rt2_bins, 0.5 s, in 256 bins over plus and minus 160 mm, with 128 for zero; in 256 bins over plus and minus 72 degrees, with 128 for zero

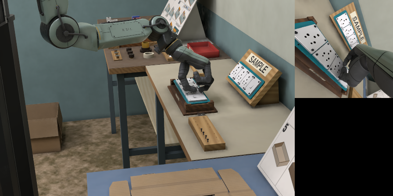R 530 163 42, 10 -43 -90, 97 24 0, 0, tips 22 44 128, 25 68 130, 8 53 89, -13 49 79. Base. Camera 528 -1388 619, -10 93 -36, 99 9 -4

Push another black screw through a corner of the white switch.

0 128 116 136 128 128 128 255 128 128 128 127 129 128 128 128 128 128 128 128 128 128 128
